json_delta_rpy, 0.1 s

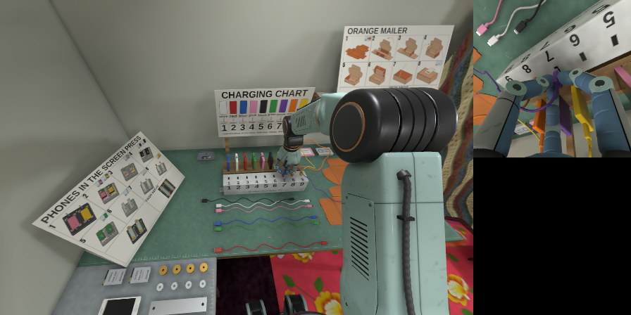R 518 -77 114, 2 -8 -100, 91 40 -2, 2, tips 0 -5 146, 14 8 144, -5 4 146. Base. Camera 55 201 695, 70 -8 -71, -12 -99 0

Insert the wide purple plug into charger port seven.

{"arm": {"position": {"x": -0.3, "y": 0.1, "z": -1.7}, "grip": 0.07}}
